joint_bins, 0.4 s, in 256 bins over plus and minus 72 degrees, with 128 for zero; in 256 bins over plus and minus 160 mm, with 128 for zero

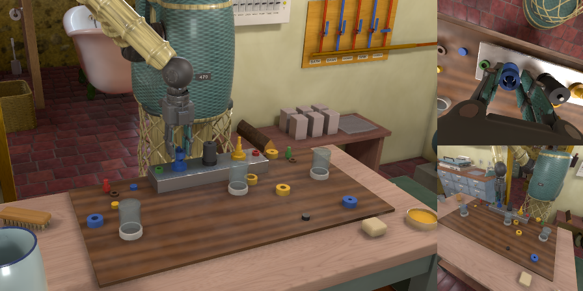R joints 142 33 28 120 -59 -50 46, 635 -207 119, 0 1 -100, -10 100 1, 36. Torso joints 623. Camera 1878 -522 731, -85 30 -42, 32 95 3

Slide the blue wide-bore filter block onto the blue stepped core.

127 127 127 128 127 130 129 65 128
